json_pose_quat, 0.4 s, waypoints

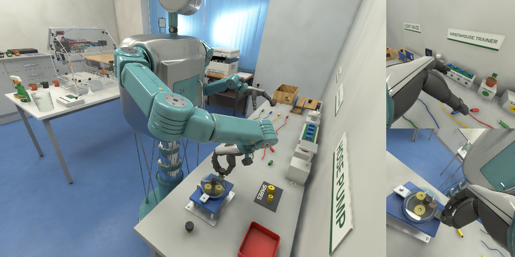R 396 -162 112, 0 1 -100, -99 13 0, 19, tips 15 29 124, 24 63 126, 6 64 125. L 396 342 202, 66 -40 -63, -59 -80 -11, 96, tips 15 12 123, 21 -106 124, 4 -106 125. Base. Camera 572 -658 575, -46 74 -49, 83 55 4
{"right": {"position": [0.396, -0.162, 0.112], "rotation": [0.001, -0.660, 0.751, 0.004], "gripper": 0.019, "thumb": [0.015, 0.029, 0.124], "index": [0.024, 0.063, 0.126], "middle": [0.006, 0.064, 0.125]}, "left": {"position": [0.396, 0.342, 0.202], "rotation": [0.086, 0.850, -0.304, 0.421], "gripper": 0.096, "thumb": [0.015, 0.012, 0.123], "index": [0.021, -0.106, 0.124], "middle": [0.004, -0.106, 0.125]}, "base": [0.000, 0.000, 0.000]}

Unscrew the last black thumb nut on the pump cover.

{"right": {"rotation": [0.001, -0.777, 0.629, -0.002], "gripper": 0.023, "thumb": [0.015, 0.027, 0.125], "index": [0.024, 0.065, 0.126], "middle": [0.006, 0.065, 0.125]}, "left": {"position": [0.396, 0.343, 0.202], "rotation": [0.086, 0.850, -0.305, 0.422]}}
